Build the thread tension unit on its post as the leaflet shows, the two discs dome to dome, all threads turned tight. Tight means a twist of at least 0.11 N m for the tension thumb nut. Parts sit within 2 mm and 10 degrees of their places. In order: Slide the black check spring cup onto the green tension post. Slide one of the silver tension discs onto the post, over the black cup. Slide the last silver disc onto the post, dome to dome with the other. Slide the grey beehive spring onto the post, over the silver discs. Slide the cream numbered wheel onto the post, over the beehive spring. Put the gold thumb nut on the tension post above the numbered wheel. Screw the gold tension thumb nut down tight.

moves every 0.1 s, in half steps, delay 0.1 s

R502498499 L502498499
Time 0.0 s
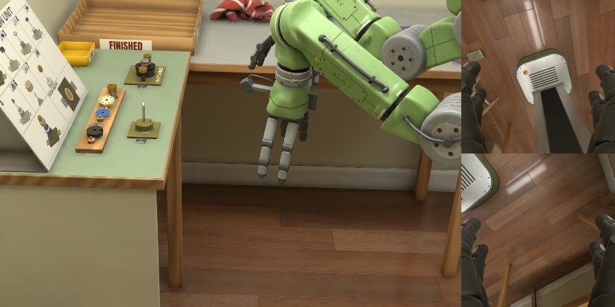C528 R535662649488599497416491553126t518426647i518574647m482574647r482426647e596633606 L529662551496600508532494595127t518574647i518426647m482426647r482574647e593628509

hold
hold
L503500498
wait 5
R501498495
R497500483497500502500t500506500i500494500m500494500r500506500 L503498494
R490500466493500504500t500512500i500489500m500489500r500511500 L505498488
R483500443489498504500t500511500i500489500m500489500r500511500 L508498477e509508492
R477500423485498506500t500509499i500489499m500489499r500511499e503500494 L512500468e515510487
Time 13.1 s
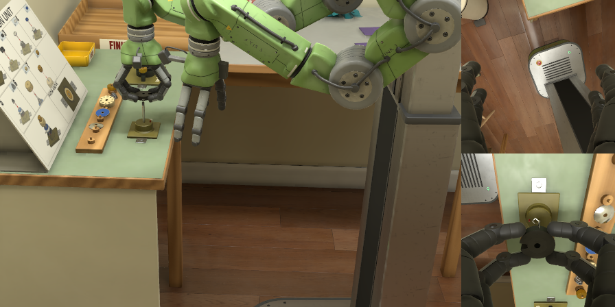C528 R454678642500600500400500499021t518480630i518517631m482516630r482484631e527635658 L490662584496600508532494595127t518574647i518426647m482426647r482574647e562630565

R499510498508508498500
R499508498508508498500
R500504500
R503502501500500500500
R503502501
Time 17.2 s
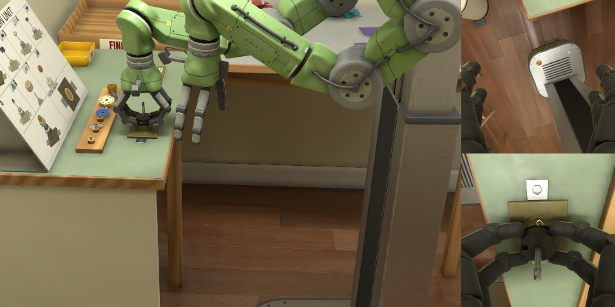C528 R454693642502600504400502503028t518477630i518521630m482520630r482480630e527642658 L490662584496600508532494595127t518574647i518426647m482426647r482574647e562630565

Ri500507500m500506500r500494500
Rt500499501i500503500
Ri500500501
Ri500499500
hold
hold
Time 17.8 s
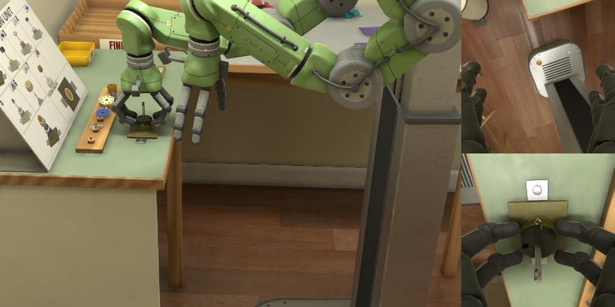C528 R454693642502600504400501503036t518474631i518526630m482526630r482474631e527642658 L490662584496600508532494595127t518574647i518426647m482426647r482574647e562630565

hold
R500480500
R500458500
R502432499
R497416499
R469424494497496499500
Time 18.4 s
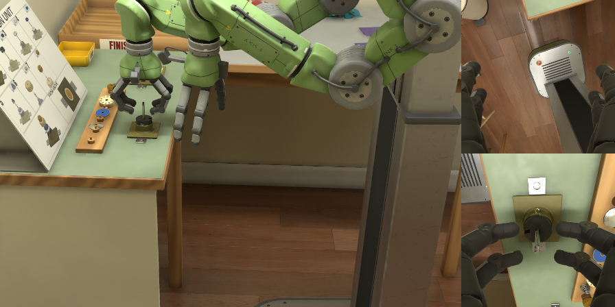C528 R454681642501600504400501503036t518474631i518526630m482526630r482474631e525637657 L490662584496600508532494595127t518574647i518426647m482426647r482574647e562630565

R438448489494490501500
R416484486491486500500
R407516486491486500500
R417548487494488501500e433500492
R438566489495492503500e454504496
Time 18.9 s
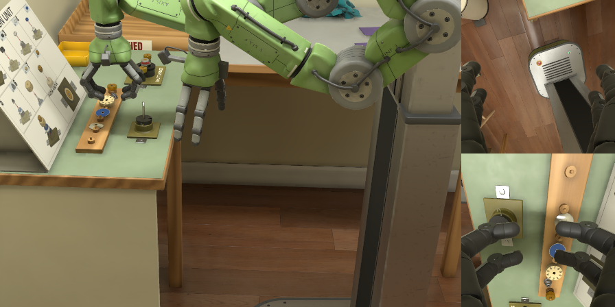C528 R433679638502600498400502492036t518474631i518526630m482526630r482474631e506631655 L489662584496600508532494595127t518574647i518426647m482426647r482574647e562630565

R461562492496494505500e471510498
R476542495496496505500
R490522499
hold
R501502502
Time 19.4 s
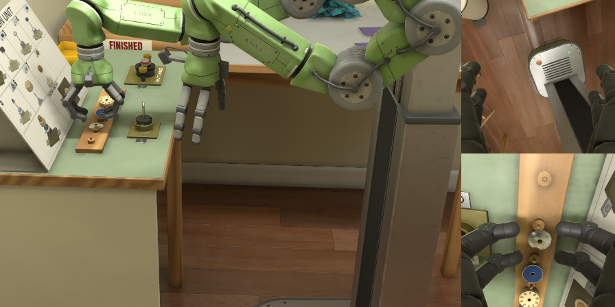C528 R427689637501600496401500489036t518474631i518526630m482526630r482474631e502632654 L490662584496600508532494595127t518574647i518426647m482426647r482574647e562630565

hold
R502502499e500490500
R502510499e499492498
R501520497
R502526499
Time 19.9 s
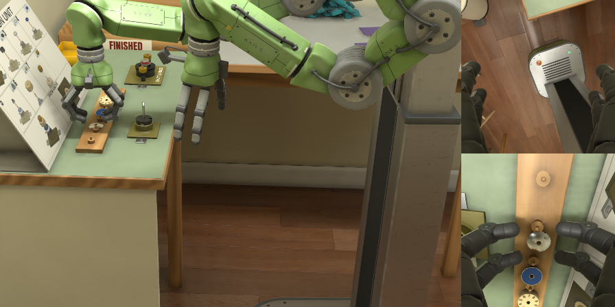C528 R427692636501600496401500489036t518474631i518526630m482526630r482474631e502632654 L490662584496600508532494595127t518574647i518426647m482426647r482574647e562630565

R500522500
R500522500
R500518500
R503510501
hold
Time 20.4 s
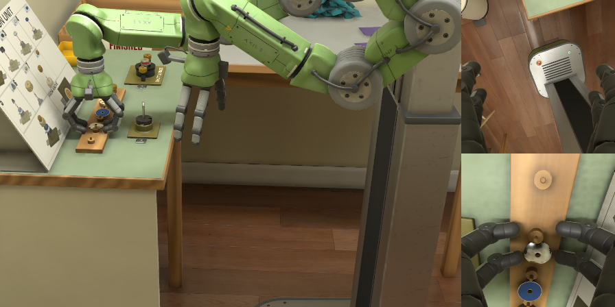C528 R426696636500600496401500489036t518474631i518526630m482526630r482474630e502633654 L490662584496600508532494595127t518574647i518426647m482426647r482574647e562630565

hold
Rt500503500i500497500m500498501r500502501
Rt500505500i500495500m500496501r500504501
Rm500496501
Ri500495500m500495500r500505500
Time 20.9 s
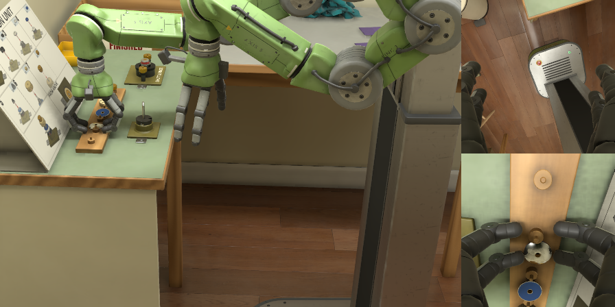C528 R426696636500600496401500489028t518478631i518522630m482523630r482477630e502633654 L490662584496600508532494595127t518574647i518426647m482426647r482574647e562630565

Rt500502500m500496500
Rt500499500i500500501m500499500r500500501
Rt500500499i500497499m500496499r500504499
Rt500503497i500492496m500491496r500509496
Rt500507496i500487493m500486493r500514493
Ri500490495r500514494
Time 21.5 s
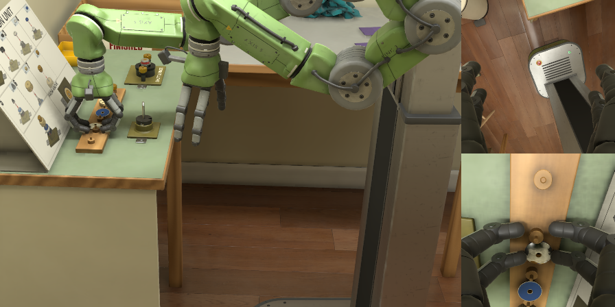C528 R426696636500600496401500489018t518481629i518515628m482522630r482478630e502633654 L490662584496600508532494595127t518574647i518426647m482426647r482574647e562630565

Rt500502499i500496498m500487494r500513494
Rt500499501i500501501m500489496r500511496
Rt500496504i500511506m500497501r500503501
Ri500513507
Ri500509504m500496500r500504500
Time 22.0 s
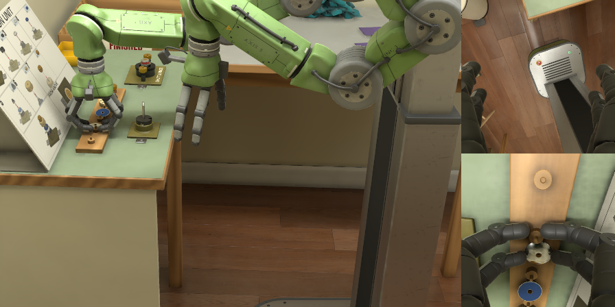C528 R426696636500600496401500489016t518483629i518514629m482522631r482478631e502633654 L490662584496600508532494595127t518574647i518426647m482426647r482574647e562630565

R503502501i500502501
R503490501i500499499m500495499r500505499
R503476501
R502460499m500494499
R503450501502500499500m500494498r500506498
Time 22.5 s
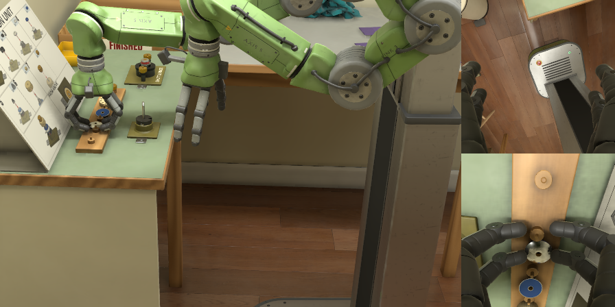C528 R426693636500600496401500489022t518481631i518520631m482521632r482479632e502632654 L489662584496600508532494595127t518574647i518426647m482426647r482574647e562630565

R509432500m500493498
R519420501503500501500m500493497r500507498
R548434500
R581462500503500498500m500492496r500508497
R599484501503500498500r500508496
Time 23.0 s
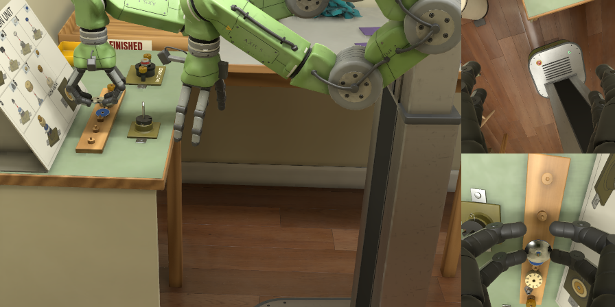C528 R435677637499600498401499489022t518481631i518519631m482521632r482479632e510630655 L489662584496600508532493595127t518574647i518426647m482426647r482574647e562630565

R599494504
R583502504503500498500m500491495r500509495
R563506501
R537514500r500510495
R518520499m500490495r500510495
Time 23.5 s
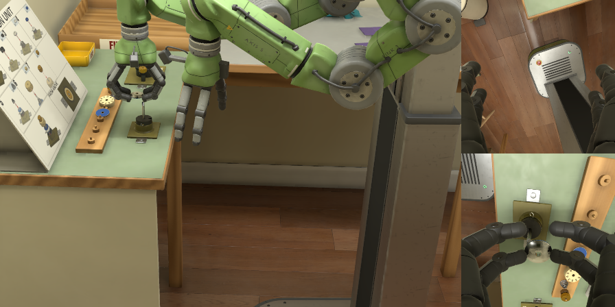C528 R454677637499600500401499489022t518481631i518519631m482521632r482478632e526634657 L490662584496600508532494595127t518574647i518426647m482426647r482574647e561630565

R507514501m500490494r500511494
hold
hold
Rm500489494r500512494
Rm500488494r500512493
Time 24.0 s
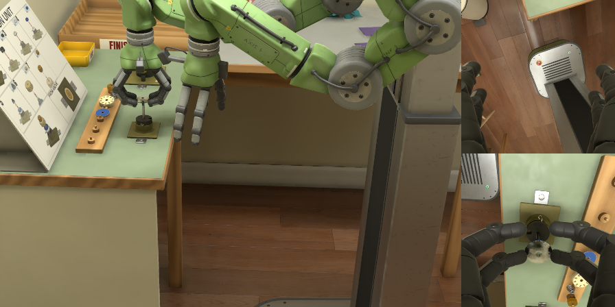C528 R454679637500600500401500489022t518481631i518519631m482522631r482479632e526635657 L490662584496600508532494595127t518574647i518426647m482426647r482574647e562630565

hold
R500500500497500499500m500487493
R500500500493500499500r500513493
R503500501492500498500
Rm500486493
